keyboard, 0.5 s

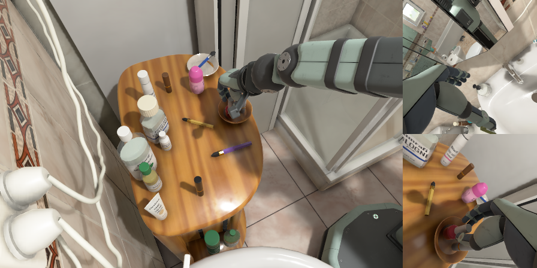R 37 575 427, 1 100 0, -58 0 81, 20, tips 12 22 104, 20 54 105, 5 55 105, -8 35 48. L 207 307 -208, 0 100 0, 82 0 57, 81, tips 13 10 103, 18 -89 104, 3 -89 105, -11 -90 102. Camera 640, -5 86 50, 100 6 0

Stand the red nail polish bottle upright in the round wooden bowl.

R> r17 z7 index 0 1 0 middle 0 1 0 ring 0 -1 5
